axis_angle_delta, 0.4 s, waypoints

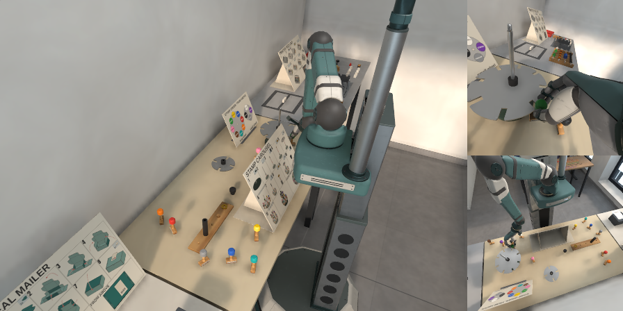R 223 -401 116, 45 -10 -89, -24 -97 0, 20, tips 15 28 124, 24 62 126, 7 64 125. Base. Camera 59 1140 1139, 24 -76 -61, -95 -31 1

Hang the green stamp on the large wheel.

position: 2.4 -1.3 0.0; rotation: -0.09 0.47 0.88 0.4; gripper: 0.5; thumb: 0.1 1.1 -0.2; index: -0.1 -0.7 -0.2; middle: 0.0 -0.4 -0.1
